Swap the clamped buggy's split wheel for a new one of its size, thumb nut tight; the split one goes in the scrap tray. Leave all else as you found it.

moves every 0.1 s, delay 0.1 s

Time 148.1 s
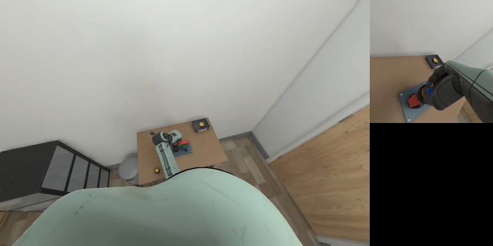C554 R477718362498600499569502572018t520538648i531575650m508574649r487551567e498669259 E526554

R500500500499529499500t500506498i499496499m500497499
Rt500499500i499500500m500499500
Ri500501500m500501500
R501500499500498501500i500501500
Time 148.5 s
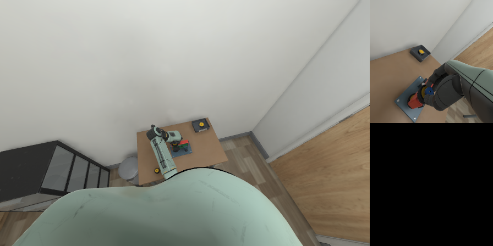C554 R478718361499600499589502546021t520536648i531576650m508575650r487551567e493667268 E526554

R500500499500488501500t500499500i500501500m500501500
R500500500500472500500i500501500m500502500
R500500500500463500500t500495500i500504500m500505500r500499501
R500500500500463501500t499496500i500505500m500505500r500498506
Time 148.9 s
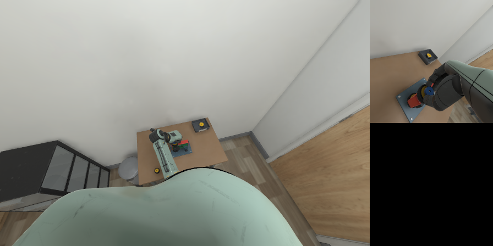C554 R478718361499600498573502568024t520535649i531578650m508577650r487551567e496668263 E526554

R500499500501465501500i499503500r500498509
R500499500501467501500r500499509
R500500501501469500500r500499506
R500499501501471501500t500499500r500500504
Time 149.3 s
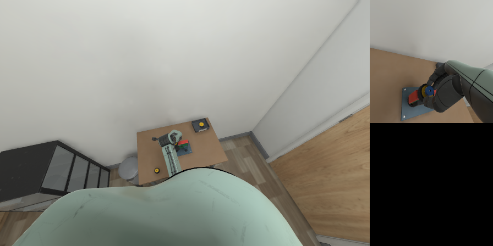C554 R477718361499600497535503594031t520531649i531582650m508581650r487549576e501670253 E526554

R501499500501472501500r500500502
R501499501501472501500
R500500501501472501500
R500499501501472501500t500503500i500496500m500497500
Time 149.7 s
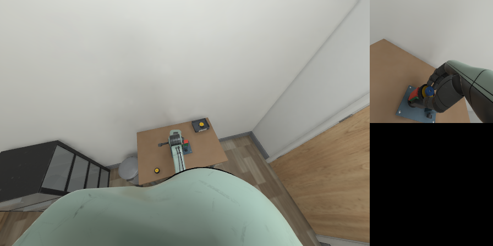C554 R478718361501600497486503599032t520531649i530582650m508581650r487549579e503670250 E526554

R500500500500472500500t500505500i500495500m500495500
R499500499500471500500i500495500
R499499499500477501500t500504500i500494500m500495500
R500499500500489501500t500504500i500494500m501500500
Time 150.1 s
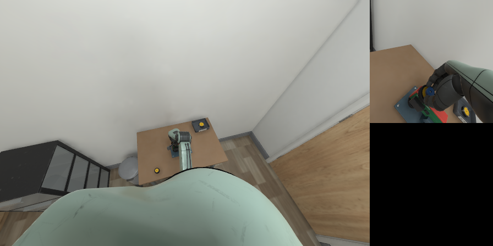C554 R477718361502600499446502584023t520535649i530577650m508577650r487549579e504670254 E526554

Rm500501500
R500500499t500502499i500498499m500498499
Rt500507498i499496498m500494498r500500498
Rt501510497i499495498m500492497r500500496
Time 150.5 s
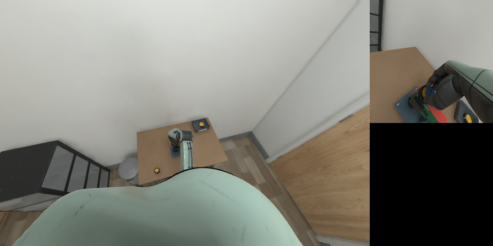C554 R478718361501600499442502581020t520537649i531574650m508578650r487549579e504670255 E526554

Rt501513497i499493498m500490497
Rt503524492i498488496m499486495r500500497
R500500499500501500500t504536485i497482493m499480491r500500497
R500500499500511500500r500500497
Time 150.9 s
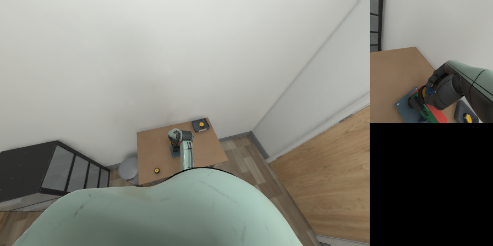C554 R478718361501600499442502581017t520538648i531573650m508576650r487549575e504670255 E526554

R499500500499522500500t505538483i497480492m499479490r500500497
R499500500500526499500t505540482m499478490r500501497
R499500500500523499500i496480492r500501497
R499500500500520500500r500501497
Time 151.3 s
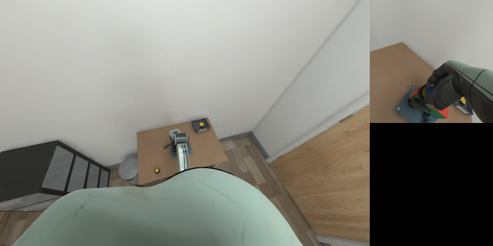C554 R477718361501600498469502595015t519539648i532571649m508576650r487549571e504670252 E526554

R500500500500519500500
R500500500500518500500t506540481r500501498
R500500500500518500500t506535485i496483494m499480491
R500500500500518500500t506529489i497487496m499483493r499501498
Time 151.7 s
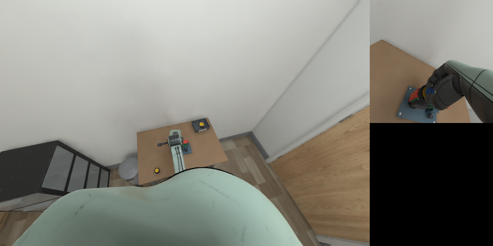C554 R477718361500600498497502600015t518539648i531571649m508576650r487550568e504670250 E526554

R500500500500518499500t507530488i497486495m498482492r499501499
R501500500500518499500t508535485i497484493m498480490
R501500500500518500500t509538482i496482492m499478489
R501500500500518500500t510540481i496481492m499477489
